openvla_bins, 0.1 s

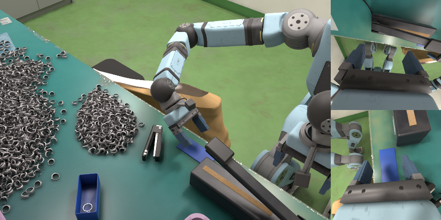R 93 79 1040, 58 81 5, -67 52 -54, 74. L 289 128 702, 0 72 69, -74 -47 48, 94. Camera 851, 0 -72 -69

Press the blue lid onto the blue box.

129 135 133 128 128 128 200 128 128 128 128 128 128 255
